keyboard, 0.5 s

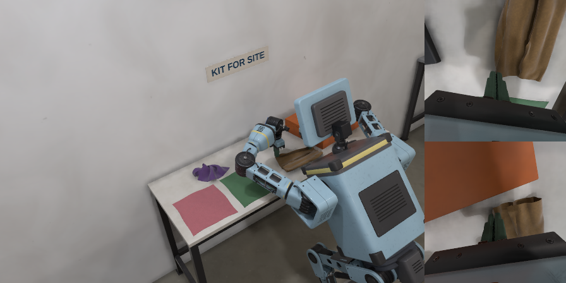R 415 1193 1576, 9 100 4, 46 -1 -89, 2. L 214 1159 1492, 4 100 2, 36 1 -93, 1. Base. Camera 1213, -7 56 82, 99 13 0

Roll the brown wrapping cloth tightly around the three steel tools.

R> d13 r40 s20 x2 L> d10 r26 s28 x1
